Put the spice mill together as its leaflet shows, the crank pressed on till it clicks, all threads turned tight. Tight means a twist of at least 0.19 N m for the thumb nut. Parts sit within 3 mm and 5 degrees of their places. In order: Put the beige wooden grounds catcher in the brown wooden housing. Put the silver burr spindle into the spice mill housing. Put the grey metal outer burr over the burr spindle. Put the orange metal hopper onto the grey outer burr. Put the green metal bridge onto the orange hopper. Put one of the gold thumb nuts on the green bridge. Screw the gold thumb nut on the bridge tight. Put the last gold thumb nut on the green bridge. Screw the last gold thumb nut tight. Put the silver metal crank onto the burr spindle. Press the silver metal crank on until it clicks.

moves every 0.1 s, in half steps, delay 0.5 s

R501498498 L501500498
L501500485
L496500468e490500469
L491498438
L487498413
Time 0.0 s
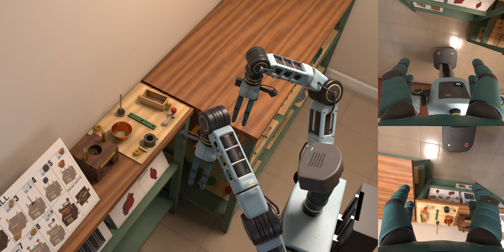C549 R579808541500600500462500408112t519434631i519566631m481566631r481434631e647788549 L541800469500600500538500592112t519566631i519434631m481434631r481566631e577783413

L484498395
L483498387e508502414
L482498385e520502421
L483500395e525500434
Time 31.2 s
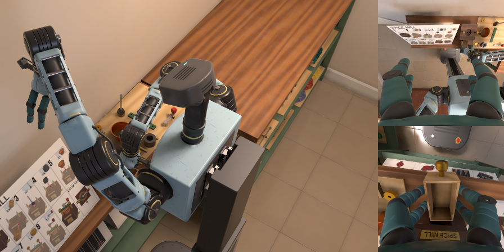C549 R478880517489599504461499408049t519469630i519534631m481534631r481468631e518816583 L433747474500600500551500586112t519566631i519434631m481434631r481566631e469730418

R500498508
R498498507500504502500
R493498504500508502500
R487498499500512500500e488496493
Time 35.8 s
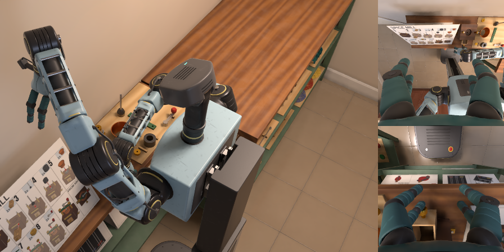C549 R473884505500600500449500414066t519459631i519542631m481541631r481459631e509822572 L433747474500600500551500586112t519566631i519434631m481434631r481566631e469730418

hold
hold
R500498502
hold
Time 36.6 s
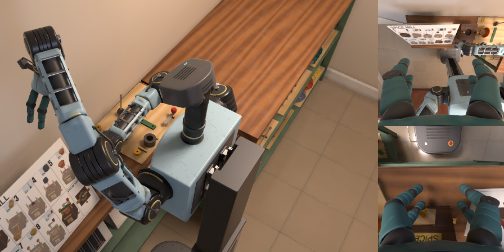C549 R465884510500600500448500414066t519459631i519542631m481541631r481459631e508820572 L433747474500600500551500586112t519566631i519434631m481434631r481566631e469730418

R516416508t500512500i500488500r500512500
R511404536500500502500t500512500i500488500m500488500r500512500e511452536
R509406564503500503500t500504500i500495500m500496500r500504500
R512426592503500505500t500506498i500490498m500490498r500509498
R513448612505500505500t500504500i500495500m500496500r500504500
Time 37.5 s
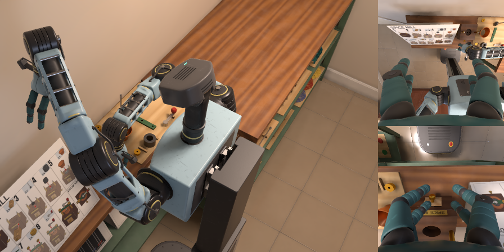C549 R468867514498600500448500414038t519474631i519528631m481527631r481472631e510813578 L433747474500600500551500586112t519566631i519434631m481434631r481566631e469730418

R497484629506500507500t500509498i500488496m500488496r500512496
R492484628506500507500t500495502i500509503m500508503r500492503
R488484627506500507500t500495502
R483484626506500507500
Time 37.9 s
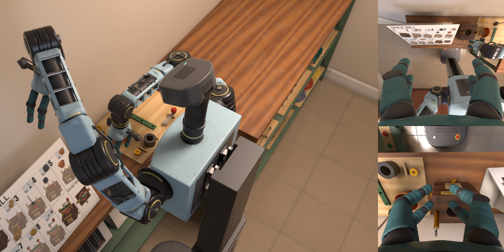C549 R470859537494600503448499414027t519478631i519521630m481522630r481478630e528806592 L433747474500600500551500586112t519566631i519434631m481434631r481566631e469730418

R480486627505502505500
R477486625505502505500e524482506
R477486625505502505500
R476484619506500507500
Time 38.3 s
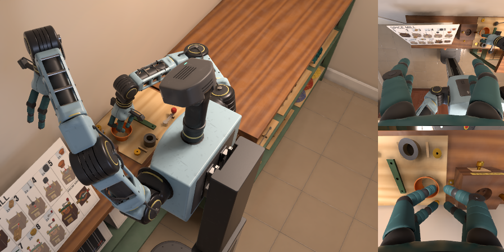C549 R469857560490599505449499414015t519483630i519514629m481515629r481485629e541803597 L433747474500600500551500586112t519566631i519434631m481434631r481566631e469730418

R481488599
R485490574503500505500
R491494546
R494496524503500503500
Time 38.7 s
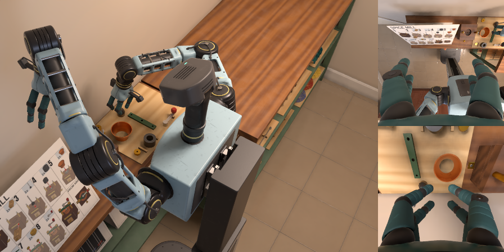C549 R465854582487599507448500414027t519478631i519522631m481521631r481478631e546800599 L433747474500600500551500586112t519566631i519434631m481434631r481566631e469730418

hold
hold
R502498500
hold
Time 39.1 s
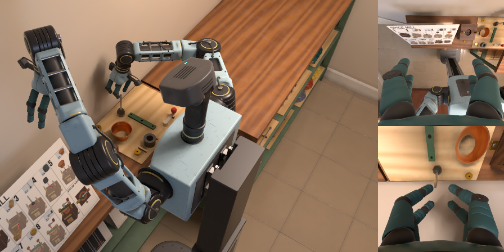C549 R462853598485598509448500414027t519478631i519522631m481521631r481478631e547799599 L433747474500600500551500586112t519566631i519434631m481434631r481566631e469730418

hold
hold
hold
hold
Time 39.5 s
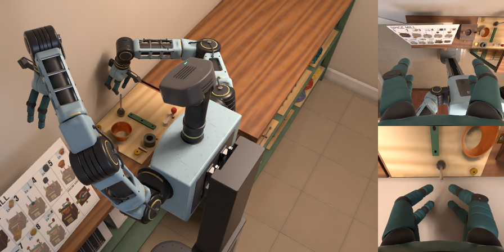C549 R461852601483598510448500414027t519478631i519522631m481521631r481478631e547799599 L433747474500600500551500586112t519566631i519434631m481434631r481566631e469730418

R501498496
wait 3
R501512496
R501526494
R502538493
R503542497
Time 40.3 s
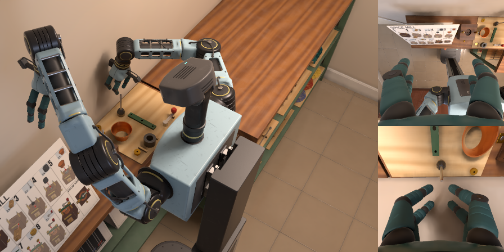C549 R461852601483598510448500414027t519478631i519522631m481521631r481478631e547799599 L433747474500600500551500586112t519566631i519434631m481434631r481566631e469730418

R501536498
R502528500
hold
R501506498
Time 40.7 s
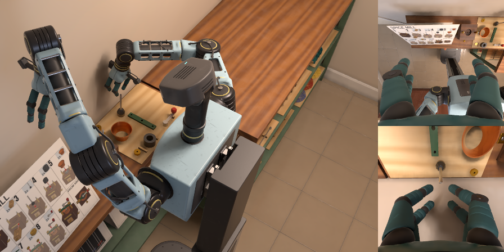C549 R461856600484598510448500414027t519478631i519522631m481521631r481478631e547801599 L433747474500600500551500586112t519566631i519434631m481434631r481566631e469730418

hold
Rt500505500i500494500m500495500r500506500
hold
Rt500505500m500495500
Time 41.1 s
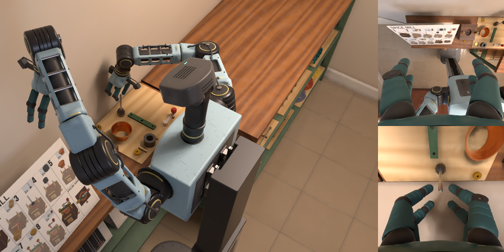C549 R461862601483598510448500414027t519478631i519522631m481521631r481478631e547802598 L433747474500600500551500586112t519566631i519434631m481434631r481566631e469730418

Rt500505500i500494500m500495500r500506500
Rt500505500i500494500m500495500r500506500
Rt500505500m500495500
Rt500505500i500494500m500495500r500506500
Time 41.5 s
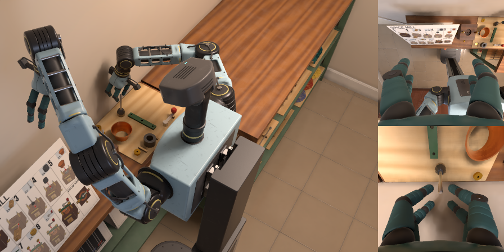C549 R461862600483598510448500414021t519482631i519518631m481519631r481481631e547803598 L433747474500600500551500586112t519566631i519434631m481434631r481566631e469730418

Rt500505500i500494500m500495500r500506500
Rt500501500i500494500m500495500r500506500
Ri500500499m500495500r500505500
Ri500500499m500495500
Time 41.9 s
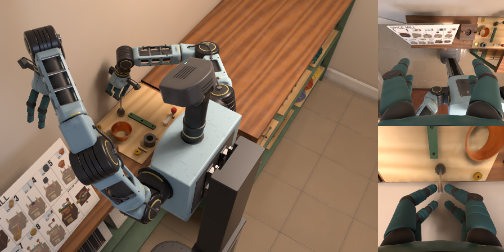C549 R461862600483598510448500414009t519487631i519512631m481513631r481488631e547803598 L433747474500600500551500586112t519566631i519434631m481434631r481566631e469730418

Rt500511496i500486494m500489495r500511495
Rt500518492i500475487m500479487r500522487
Rt500522488i500467480m500471480r500530479
Ri500468479m500473481
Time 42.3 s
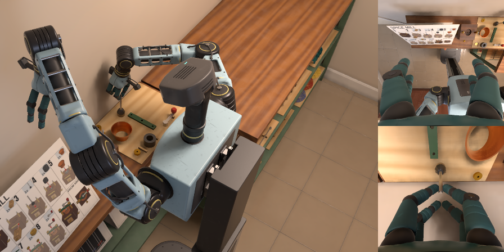C549 R461862600483598510448500414005t519489632i519510632m481509631r481493631e547803598 L433747474500600500551500586112t519566631i519434631m481434631r481566631e469730418

hold
Ri500468479
hold
hold
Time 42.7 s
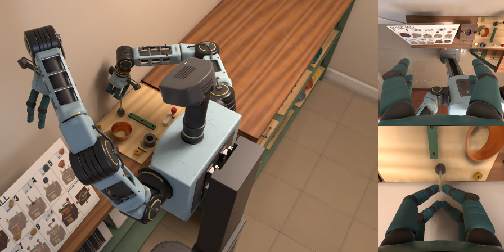C549 R461862600483598510448500414001t519491631i519509631m481505630r481495631e547803598 L433747474500600500551500586112t519566631i519434631m481434631r481566631e469730418

R501478498
R501456498
R502426500
R501402498
R502384493e495460503
R505374486e492458502
R512378464e492458502
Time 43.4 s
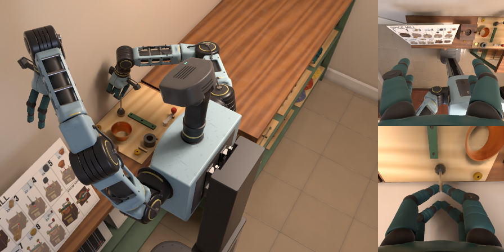C549 R461860600483598510448500414001t519491631i519508631m481505630r481496631e547802598 L433747474500600500551500586112t519566631i519434631m481434631r481566631e469730418

R520392438
R529424407
R534454387
R535478374
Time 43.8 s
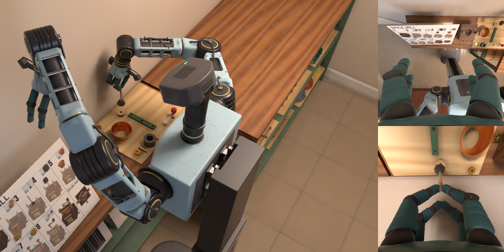C549 R461844600483598510448500414001t519492630i519509631m481505630r481496631e547796599 L433747474500600500551500586112t519566631i519434631m481434631r481566631e469730418

R532490369
R521496367
R508500366e441490488
R484500368496498501500
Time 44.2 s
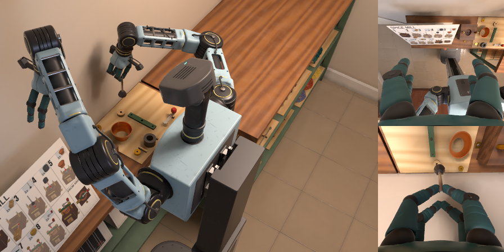C549 R465827589483598510448500414001t519492630i519509631m481505630r481496631e547791599 L433747474500600500551500586112t519566631i519434631m481434631r481566631e469730418

R461500374
R434498389
R413502404
R398512420
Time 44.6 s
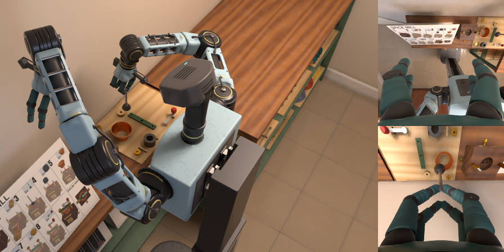C549 R469825567483598511448500414001t519492630i519509631m481505630r481496631e541790598 L433747474500600500551500586112t519566631i519434631m481434631r481566631e469730418

R397528431499500502500
R420560450
R449588467
R478590485
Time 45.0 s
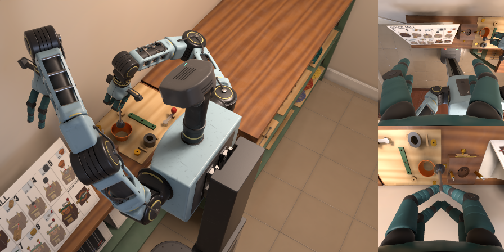C549 R461825547483598510449499414001t519492630i519509631m481505630r481496631e523789591 L433747474500600500551500586112t519566631i519434631m481434631r481566631e469730418

R494574493e497530497
R501548498
R504526499
R504512499
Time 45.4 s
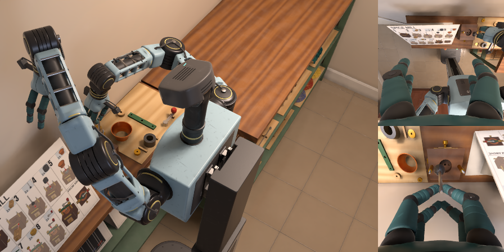C549 R445832536483598509448499414001t519492630i519509631m481505630r481496631e509792582 L432747474500600500551500586112t519566631i519434631m481434631r481566631e469730418

R502504500
hold
hold
hold
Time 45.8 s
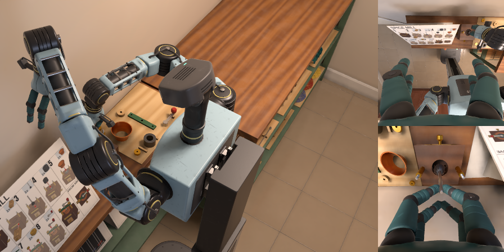C549 R443844535482598509449499414001t519492630i519509631m481505630r481496631e509796581 L433747474500600500551500586112t519566631i519434631m481434631r481566631e469730418

hold
hold
R504498501
hold
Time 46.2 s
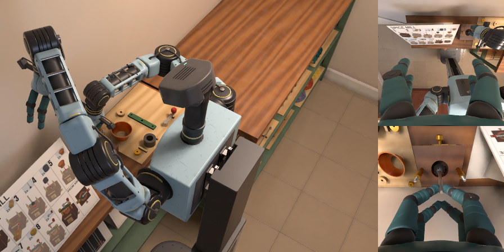C549 R443845535482598509449498414001t519492630i519509631m481505630r481496631e509796581 L433747474500600500551500586112t519566631i519434631m481434631r481566631e469730418

hold
hold
R501504498
R499508496
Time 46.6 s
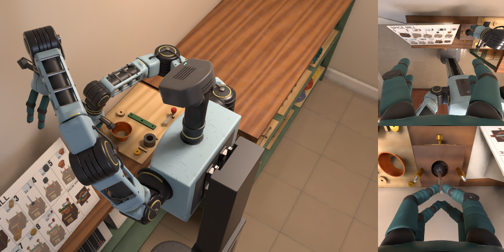C549 R443845535482598509449498414001t519492630i519509631m481505630r481496631e509796581 L433747474500600500551500586112t519566631i519434631m481434631r481566631e469730418

R499512496
R500512498
R501512498
R503510497
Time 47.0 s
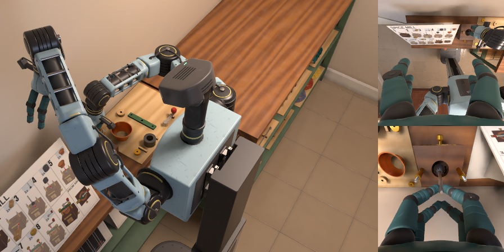C549 R443845535482598509449498414001t519492630i519509631m481505630r481496631e509796582 L433747474500600500551500586112t519566631i519434631m481434631r481566631e469730418

R504506499
hold
R502500500
hold
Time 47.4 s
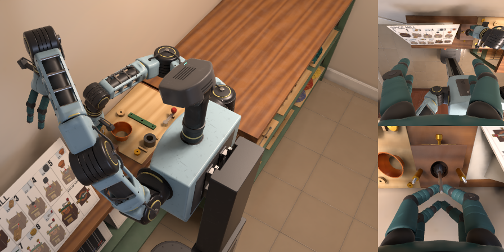C549 R442848535482598509449499414001t519492630i519509631m481505630r481496631e509798581 L433747474500600500551500586112t519566631i519434631m481434631r481566631e469730418

hold
R504502501t500519490i500467478
R505504503
R507508504
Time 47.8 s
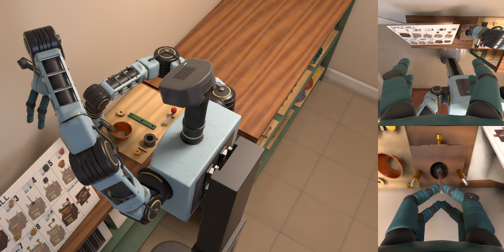C549 R443849535482598509449498414001t519492630i519509631m481505630r481496631e509798581 L433747474500600500551500586112t519566631i519434631m481434631r481566631e469730418

R507508504
hold
Rt500515493i500474485m500479487r500522486
Rt500505498i500491496m500492496r500508496
Rt500499500i500501500m500501500r500499500
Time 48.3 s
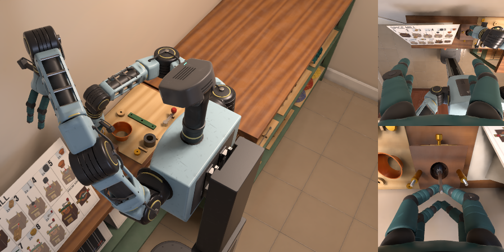C549 R443849535482598509449498414001t519492630i519508631m481505630r481496631e509799581 L433747474500600500551500586112t519566631i519434631m481434631r481566631e469730418

Rt500497500i500503500m500503500r500497500
Rt500495500i500505500m500505500r500495500
Rt500487500i500512499m500512500r500486500
R502498500m500512500
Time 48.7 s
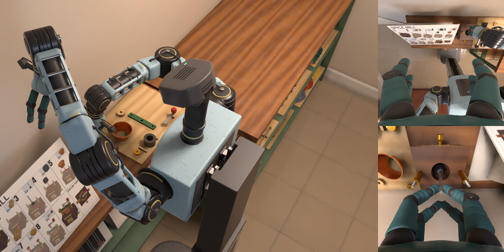C549 R443850535482598509449498414002t519491631i519509631m481506630r481495631e510799582 L433747474500600500551500586112t519566631i519434631m481434631r481566631e469730418

Rt500493500i500508499
Rt500499500i500503500
hold
Rr500499500
Ri500499500
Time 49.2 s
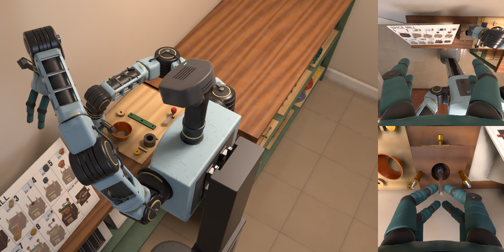C549 R443850535482598509449498414018t519482631i519516631m481513631r481487631e510799582 L433747474500600500551500586112t519566631i519434631m481434631r481566631e469730418

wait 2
R502482500
R504462501500498500500t500494500i500506500m500507500r500493500
R511442503500492498500t500486500i500514500m500515500r500486500
R521438509501484496500
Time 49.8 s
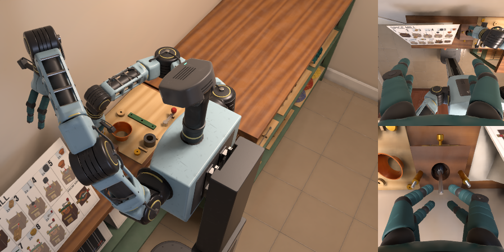C549 R443850535482598509449498414026t519479631i519521631m481520631r481479631e510799582 L433747474500600500551500586112t519566631i519434631m481434631r481566631e469730418

R540456519502468491500m500510500
R558484527503452489500
R575520537504436484500e555502540
R587546545504426483500
R594564547502426481500r500499500
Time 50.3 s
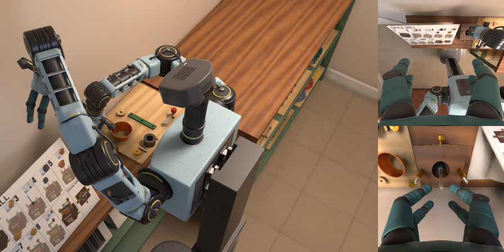C549 R444844536482598508451499413041t519471631i519528631m481528631r481472631e511796583 L433747474500600500551500586112t519566631i519434631m481434631r481566631e469730418

R596570548502430483500
R596572547501438485500
R596572547499444488500
R596572547500456490500
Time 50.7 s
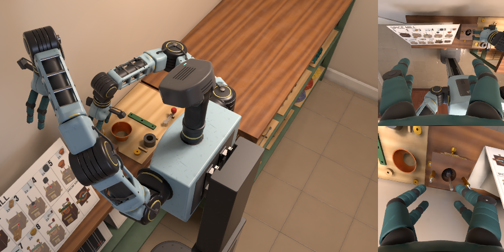C549 R454842540486599506479503402053t519465631i519535631m481535631r481466631e520795589 L433747474500600500551500586112t519566631i519434631m481434631r481566631e469729418

R596572547498464490500
R596572547498472492500
R593570543499476494500
R581558536499482496500
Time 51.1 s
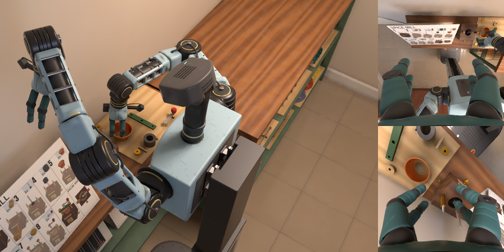C549 R470854549494600503520504402054t519465631i519535631m481535631r481465631e535800596 L433747474500600500551500586112t519566631i519434631m481434631r481566631e469729417

R562544528501488498500
R537526518501492498500
R518514508
hold
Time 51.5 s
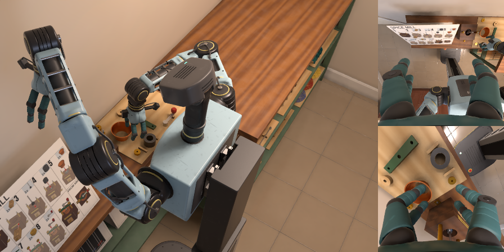C549 R487867557498600500541501409054t519465631i519535631m481535631r481465631e553802599 L433747474500600500551500586112t519566631i519434631m481434631r481566631e469729418

hold
hold
hold
hold
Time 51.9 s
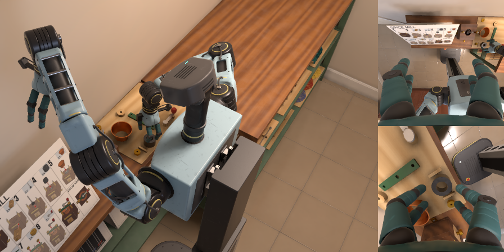C549 R497874562499600500548500412054t519465631i519535631m481535631r481465631e562802599 L433747474500600500551500586112t519566631i519434631m481434631r481566631e469729418

hold
hold
R500498498
hold
hold
